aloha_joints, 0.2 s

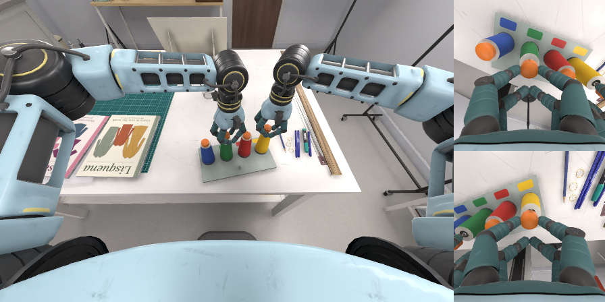R joints 99 42 -97 105 -84 87 -23, 463 -143 154, 1 1 -100, -8 -100 -1, 23, tips 19 -19 131, 19 20 131, -19 7 127, -19 -7 127. L joints 103 16 -101 95 -78 82 17, 433 -5 155, -1 0 -100, 50 -87 0, 23, tips 18 19 131, 19 -20 131, -19 -7 127, -19 7 127. Torso joints 720. Base. Head 0 57. Camera 124 -1 556, 54 0 -84, 0 -100 0
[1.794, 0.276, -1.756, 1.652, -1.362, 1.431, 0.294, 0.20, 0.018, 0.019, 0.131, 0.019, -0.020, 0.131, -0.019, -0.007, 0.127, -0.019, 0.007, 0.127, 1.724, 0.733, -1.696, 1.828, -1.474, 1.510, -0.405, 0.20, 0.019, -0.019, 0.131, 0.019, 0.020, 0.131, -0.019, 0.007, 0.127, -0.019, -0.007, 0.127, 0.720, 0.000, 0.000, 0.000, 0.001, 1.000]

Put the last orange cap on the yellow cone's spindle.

[1.794, 0.276, -1.756, 1.653, -1.362, 1.431, 0.293, 0.07, 0.018, 0.012, 0.129, 0.019, -0.006, 0.127, -0.019, -0.006, 0.127, -0.019, 0.006, 0.127, 1.724, 0.732, -1.696, 1.827, -1.474, 1.510, -0.405, 0.07, 0.019, -0.010, 0.128, 0.019, 0.007, 0.127, -0.019, 0.006, 0.127, -0.019, -0.006, 0.127, 0.720, 0.000, 0.000, 0.000, 0.001, 1.000]
